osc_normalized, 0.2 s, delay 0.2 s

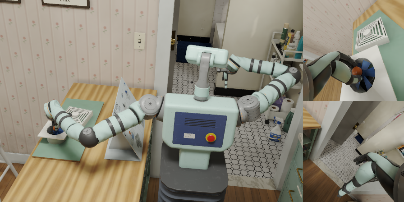R 445 -174 272, 0 0 -100, 100 0 0, 81, tips 13 -10 103, 18 89 104, 3 90 105. L 137 736 91, -2 0 -100, -89 -45 2, 25, tips 12 -20 105, 20 -58 105, 5 -58 105. Base. Camera -1337 172 1207, 85 3 -52, 7 -100 5

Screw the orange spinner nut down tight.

[0.000, 0.000, 0.000, 0.000, 0.000, 0.000, -1.00, 0.000, 0.000, 0.000, 0.000, 0.000, 0.000, 0.000, 0.000, 0.000, 0.006, 0.001, 0.004, 0.001, 0.016, 0.598, 0.28, 0.000, 0.000, 0.000, 0.000, 0.000, 0.000, 0.001, -0.006, 0.000, 0.000, 0.000, 0.000]
